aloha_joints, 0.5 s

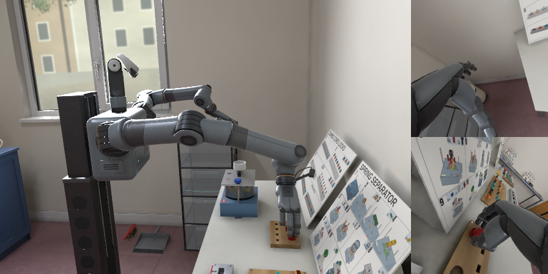R joints 96 40 -123 45 -81 82 -64, 674 -317 49, 0 0 -100, -11 -99 0, 29, tips 17 24 123, 26 69 124, 6 70 124, -13 40 67. L joints 121 124 -114 123 -104 68 -132, 461 386 213, 0 0 -100, -91 -40 -1, 96, tips 17 32 109, 31 -126 110, 6 -127 111, -20 -126 107. Torso joints 581. Base. Camera 479 -1294 573, -7 97 -22, 100 6 -5
[2.119, 2.164, -1.983, 2.142, -1.815, 1.189, -2.311, 1.00, 0.017, 0.032, 0.109, 0.031, -0.126, 0.110, 0.006, -0.127, 0.111, -0.020, -0.126, 0.107, 1.670, 0.694, -2.154, 0.786, -1.415, 1.438, -1.113, 0.31, 0.017, 0.024, 0.123, 0.026, 0.069, 0.124, 0.006, 0.070, 0.124, -0.013, 0.040, 0.067, 0.581, 0.000, 0.000, 0.000]

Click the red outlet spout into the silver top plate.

[2.119, 2.164, -1.983, 2.142, -1.815, 1.189, -2.311, 1.00, 0.017, 0.032, 0.110, 0.031, -0.125, 0.110, 0.006, -0.127, 0.112, -0.020, -0.126, 0.107, 1.666, 0.692, -2.153, 0.788, -1.416, 1.434, -1.108, 0.23, 0.017, 0.028, 0.123, 0.026, 0.065, 0.124, 0.006, 0.066, 0.124, -0.013, 0.040, 0.067, 0.581, 0.000, 0.000, 0.000]
